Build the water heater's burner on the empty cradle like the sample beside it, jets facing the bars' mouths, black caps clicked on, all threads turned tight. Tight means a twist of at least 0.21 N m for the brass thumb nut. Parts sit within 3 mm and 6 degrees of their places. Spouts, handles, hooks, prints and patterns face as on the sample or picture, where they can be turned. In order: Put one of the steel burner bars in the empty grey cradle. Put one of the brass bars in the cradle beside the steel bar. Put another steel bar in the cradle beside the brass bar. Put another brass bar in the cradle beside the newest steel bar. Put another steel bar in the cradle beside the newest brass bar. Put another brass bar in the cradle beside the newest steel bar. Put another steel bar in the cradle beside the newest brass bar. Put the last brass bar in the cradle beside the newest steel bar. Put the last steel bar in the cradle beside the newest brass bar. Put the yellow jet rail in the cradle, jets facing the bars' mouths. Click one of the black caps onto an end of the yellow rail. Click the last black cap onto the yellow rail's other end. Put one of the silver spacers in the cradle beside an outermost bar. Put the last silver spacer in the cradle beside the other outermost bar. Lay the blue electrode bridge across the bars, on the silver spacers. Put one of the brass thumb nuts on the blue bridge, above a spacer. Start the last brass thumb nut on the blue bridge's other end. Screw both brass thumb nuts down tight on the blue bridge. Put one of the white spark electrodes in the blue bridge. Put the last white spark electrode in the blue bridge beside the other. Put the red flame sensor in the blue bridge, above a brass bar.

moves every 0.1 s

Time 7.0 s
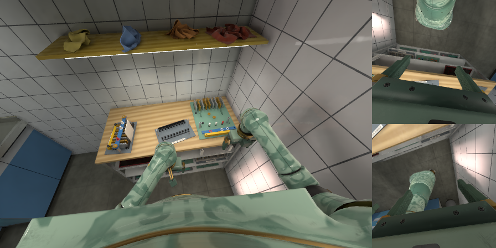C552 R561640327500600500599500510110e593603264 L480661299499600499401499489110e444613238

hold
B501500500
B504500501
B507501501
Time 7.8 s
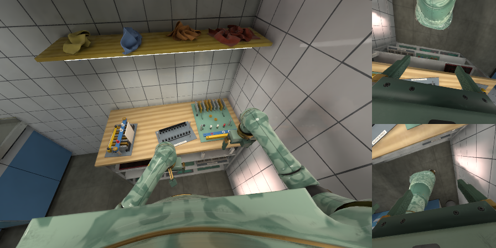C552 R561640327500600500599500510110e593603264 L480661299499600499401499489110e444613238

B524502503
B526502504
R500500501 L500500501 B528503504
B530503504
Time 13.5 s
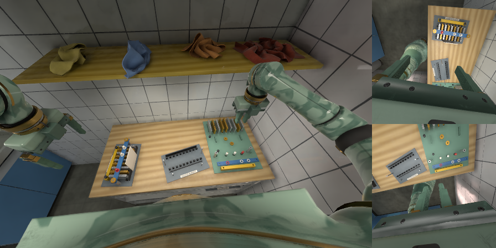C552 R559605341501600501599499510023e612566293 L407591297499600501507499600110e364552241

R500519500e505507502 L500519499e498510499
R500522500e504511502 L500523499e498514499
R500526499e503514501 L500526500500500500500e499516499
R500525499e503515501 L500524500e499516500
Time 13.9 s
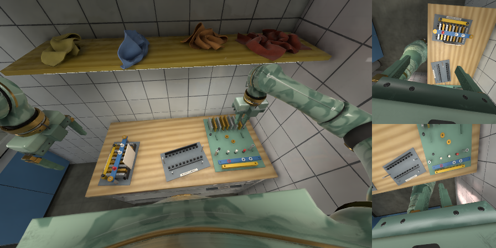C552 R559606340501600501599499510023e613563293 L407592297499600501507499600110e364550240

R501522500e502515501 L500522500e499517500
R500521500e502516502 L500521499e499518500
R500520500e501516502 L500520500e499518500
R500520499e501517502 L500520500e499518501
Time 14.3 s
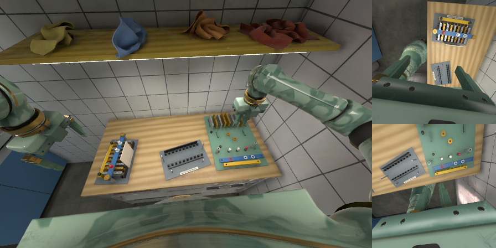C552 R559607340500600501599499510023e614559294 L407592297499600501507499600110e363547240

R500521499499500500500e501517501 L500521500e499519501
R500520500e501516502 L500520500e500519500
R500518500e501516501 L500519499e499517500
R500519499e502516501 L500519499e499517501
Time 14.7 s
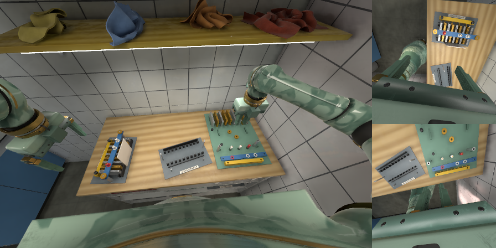C552 R559607339500600500599499510023e615559294 L407592296499600501507499600110e363547239

R501521500e502517501 L500520499e499519501
R501522500e502519501 L500522500e499520501
R500522500e501520501 L500522500e499520501
R499522500e501519501 L500522500e499520501
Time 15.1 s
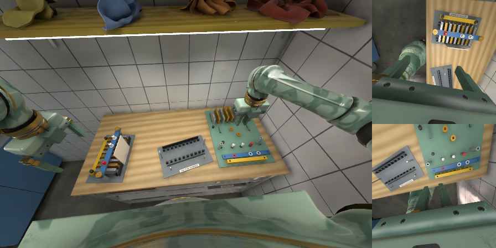C552 R559607339500600500599500510023e616556293 L407592295499600501507499600110e363545238

R500520500e501518501 L500521499e499519501
R500520499e502517501 L500521499e499518501
R500521499e502518501 L500521500e499519501
R500521500e502519501 L500521500e499519501
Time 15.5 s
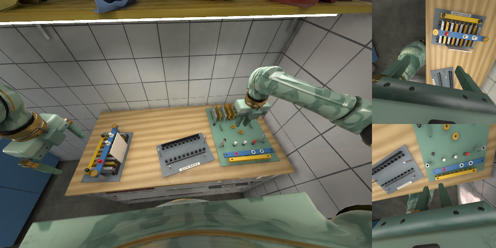C552 R559607337500600500599500510023e617556293 L407592294499600501507499600110e363545237

R500520500e502518502 L500520500e499518501
R500521500e502519502 L500520499e499519501
R500523500e502520502 L500522499e499520501
R500523499e502520502 L500523500e499520501
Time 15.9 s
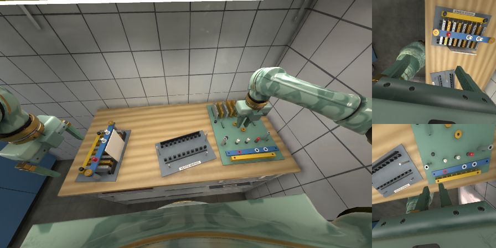C552 R560607335500600500599500510023e617553292 L407592292499600501507499600110e362543235

R500521499e502519502 L500522500e499519502
R500521500e502519502 L500521499e499519501
R501520500e502518502 L500520499e499518501
R500517500e502516502 L500518500e499517502
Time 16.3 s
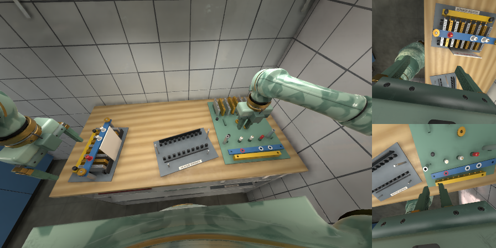C552 R560606333501600500599499510023e619553291 L407592290499600501507499600110e362542234

R500513499e502514503 L500514500e499515502
R500509499e502509502 L500509499e499510501
R500505500e502502501 L500505499
hold
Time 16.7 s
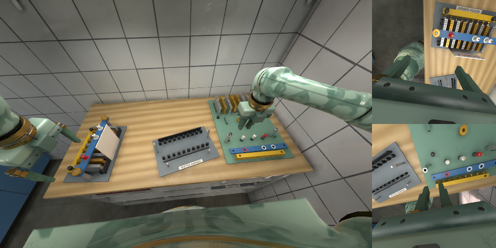C552 R560604332500600501599500510023e620551290 L407590288499600501507499600110e362541232

hold
hold
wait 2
R500499499 L500499499
hold
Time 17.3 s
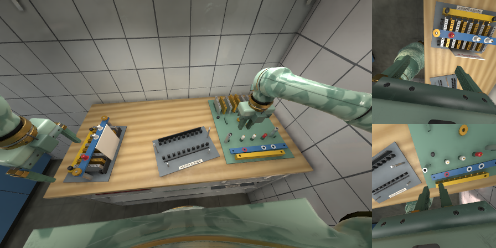C552 R560604332500600500599500510023e620551290 L407590288499600501507499600110e362541232

Re501504501 L500499500e500505502
Re502507502 Le500509503
Re502508503 Le499511503
Re502508503 Le499512503
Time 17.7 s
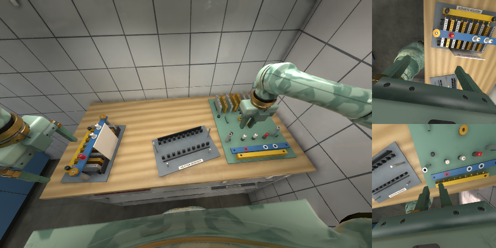C552 R560600330500600501599500510023e620549290 L408586287499600501507499600110e362539231

Re502510504 Le499514504
Re502510504 Le499515505
Re502510504 Le499516505
Re502510504 Le499516506
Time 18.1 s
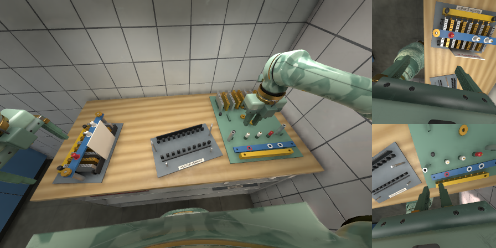C552 R561593328500600501599500510023e621546289 L408578285499600501507499600110e362539231

Re501510505 L500500499e499516506
R500500500e501509504 Le500515506
Re501507504 L500501499e500512506
R500501500 Le500509504
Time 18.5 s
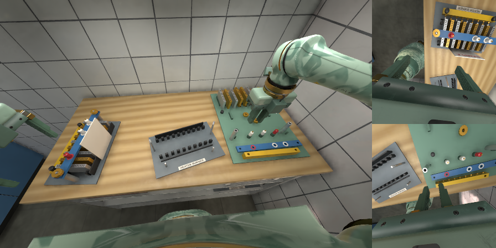C552 R561584325500600501599500510023e622541288 L408570281499600501507499600110e362536230

L500501500
hold
hold
hold
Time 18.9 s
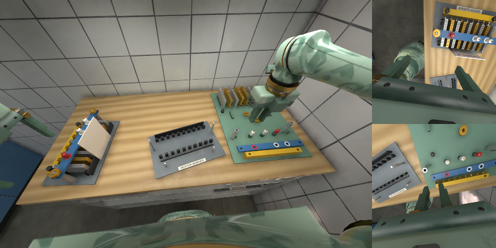C552 R561583324500600501599500510023e622540288 L408569281500600501507499600110e362536230

L500500500
hold
R500498499
R501491500
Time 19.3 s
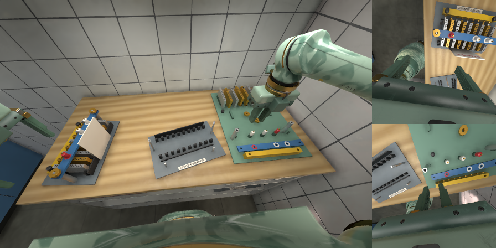C552 R561583324500600500599500510023e622540288 L408569281500600501507499600110e362536230

R503483503
R511476514501500500500
R521476526503500500500
R530491538506500501500
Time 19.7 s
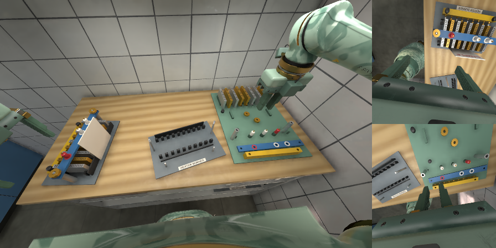C552 R567573333500600504599500510023e623536288 L408569281500600501507499600110e362536230

R535508546510500501500
R538519551512500501500
R540522552514500501500
R540523553514500501500
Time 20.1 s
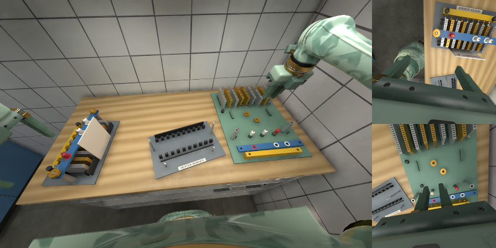C552 R582580352498598518599500510023e624542285 L408569281500600501507499600110e362536230

R540523553515500500500
R540523553515500500500
R540522553515500501500
R540522552515500501500
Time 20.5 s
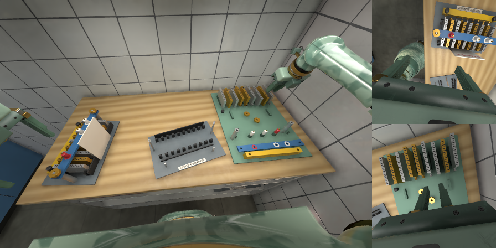C552 R601590378495592539599501510023e622550286 L408569281500600501507499600110e362536230

R539522551514501501500
R537521549513501500500
R533521543511500500500
R523519530
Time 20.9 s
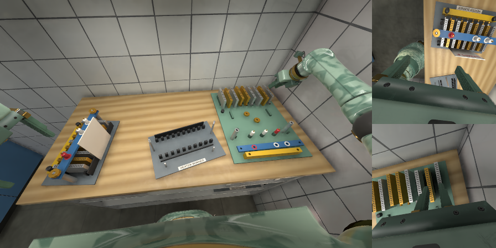C552 R616600397494585552599501511023e612555295 L408569281500600501507499600110e362536230

R514515517503501499500
R506508508
hold
hold
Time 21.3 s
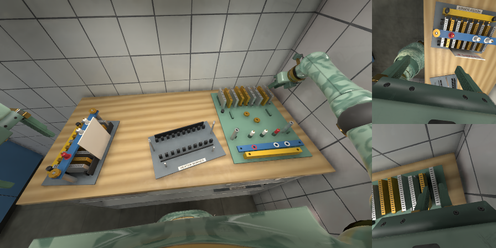C552 R618603400495584553600500510023e607555300 L408569281500600501507499600110e362536230

hold
R500510499
R500520498500499499500
R500523498
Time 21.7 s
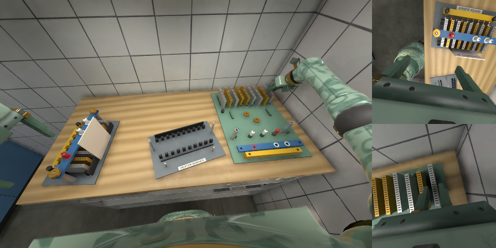C552 R618609400495584553599499511023e606557300 L408569281500600501507499600110e362536230

R500520499
R500513500
R500507500500500500476
hold
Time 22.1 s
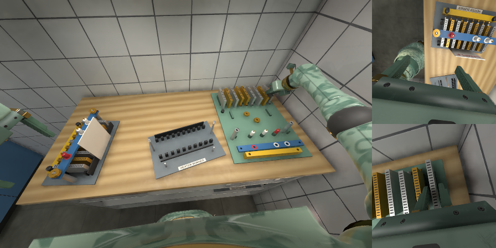C552 R618614400495584553599499511012e604559300 L408569281500600501507499600110e362536230

hold
R500500499
R500499499
R500491499
R500481500
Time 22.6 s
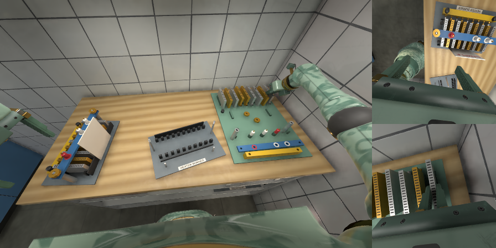C552 R618613400495585553599499511011e604559300 L408569281500600501507499600110e362536230

R498465498
R492455495
R479460487
R463472479
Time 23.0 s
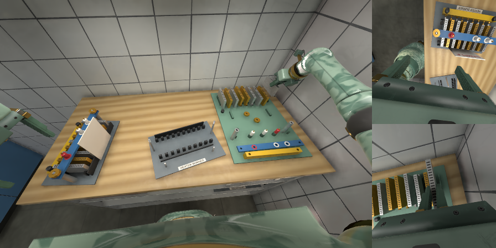C552 R614597397496584554599499510011e612555295 L408569281500600501507499600110e362536230

R451483472500499501500
R444490467499498501500
R442494465499497501500
R441494466499496501500e508497492
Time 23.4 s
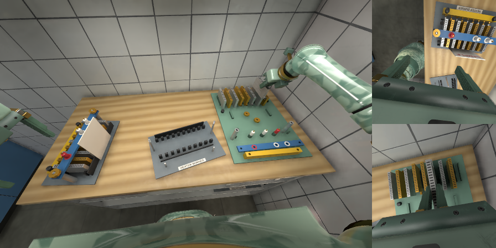C552 R591591384495584554599499512011e619555287 L408569281500600501507499600110e362536230

R441494466499496501500
R441494466499496501500
R441494466500496501500
R441493466500496500500
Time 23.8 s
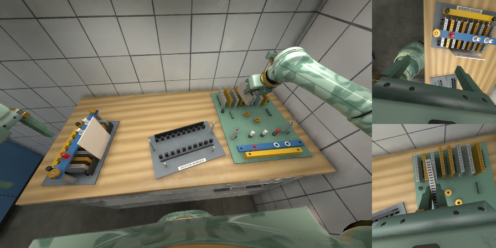C552 R566588369491584553598499517011e619555287 L408568281500600501507499600110e362536230

R441493467499497500500
R441494466499497500500
R441494466500496501500
R442494466500496501500
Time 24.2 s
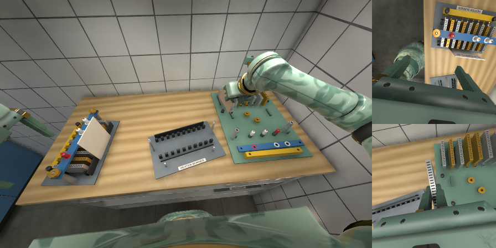C552 R541586355489584553598499522011e611556295 L408568281499600501507499600110e362536230

R442496466500497500500
R442500466500497500500
R443506467499496500500
R443510467499496501500
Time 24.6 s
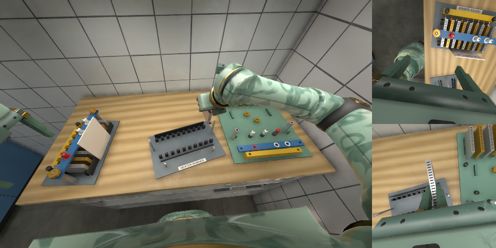C552 R519585342487584553597499526011e594557307 L408568281499600501507499600110e362536230

R444512467500497501500
R444512467500497500500
R444512467500497500500
R445513467500497501500e442508505
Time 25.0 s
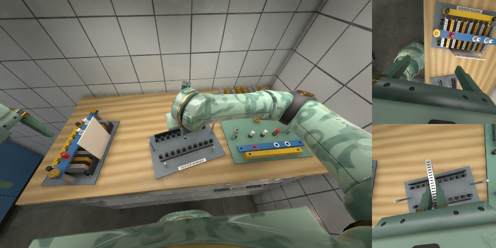C552 R491592326484584552595499531011e569558314 L408568281499600501507499600110e362536230

R451517470500497501500e448513498
R460521476e457515493
R474521484e474516492
R488518492
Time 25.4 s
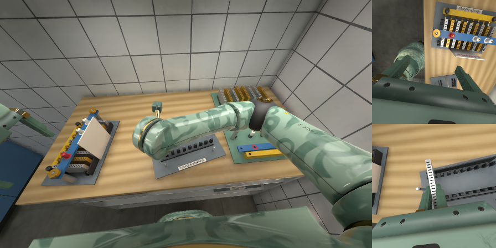C552 R474600315483584552594499533011e551564312 L408568281500600501507499600110e362536230

R497511498
hold
hold
hold
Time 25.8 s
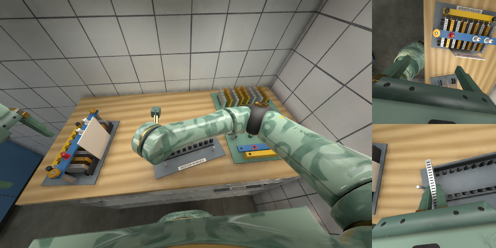C552 R473603315482584551594500533011e550566311 L408568281500600501507499600110e362536230

R501502499
R502506499
R502508499
R501510499
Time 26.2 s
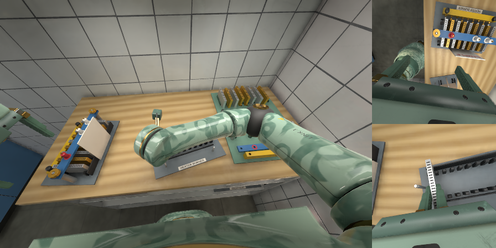C552 R473606314482584551594500533011e551568310 L408568281500600501507499600110e362536230

R500512500
R500514500
R501513500
R501510499
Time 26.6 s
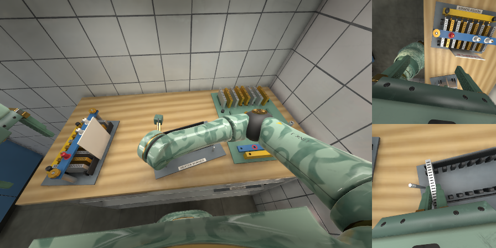C552 R473611314482584551594500533011e552571309 L408568281500600501507499600110e362536230

R500506499
R500504500
R500502500
hold
hold
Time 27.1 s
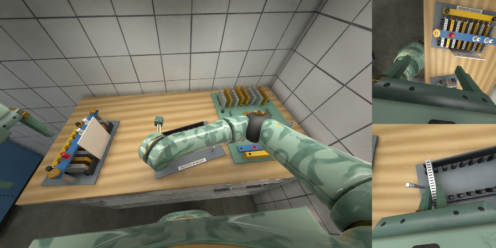C552 R473613314482584551594500533011e552572308 L408568281500600501507499600110e362536230

R500500500499500500510
R500500500499500500506
hold
hold
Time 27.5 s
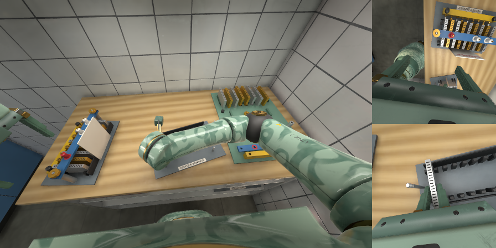C552 R473614315482584550594500533017e552572308 L408568281500600501507499600110e362536230

R501495499
R501486499
R500473500
R500457501
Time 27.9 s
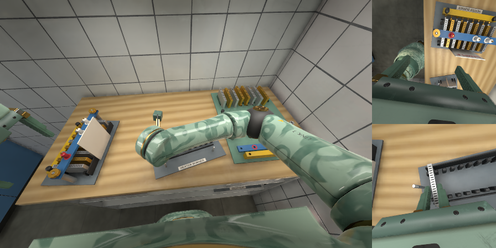C552 R473605314482584550594500533017e551569310 L408568281500600501507499600110e362536230

R508453506
R520459514
R534473525500501499507
R545490533498502499500e548500500
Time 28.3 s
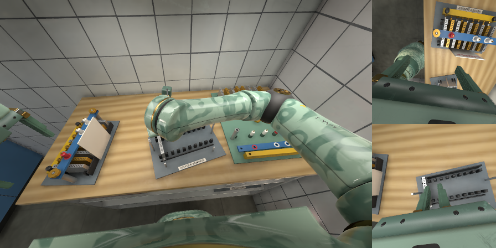C552 R484590323483585550594500533024e559558315 L408568281500600501507499600110e362536230

R551501538497503499500e554510493
R554505540497504499500e553509488
R554505540497504498500e549505486
R553505539497504498500e544503484
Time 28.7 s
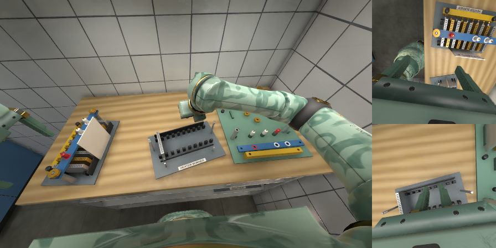C552 R504592338486587547596500528024e582561310 L408568281500600501507499600110e362536230

R553504539497504499500e539501484
R553504539497504499500
R554505539496504499500
R553504539496504499500
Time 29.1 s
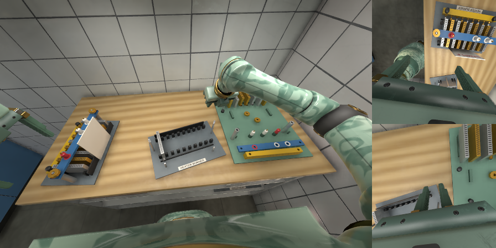C552 R530594358491591541598500522024e597561304 L408568281500600501507499600110e362536230

R553504538497504499500
R553504538497504499500
R553504539497504499500
R553503539497504499500
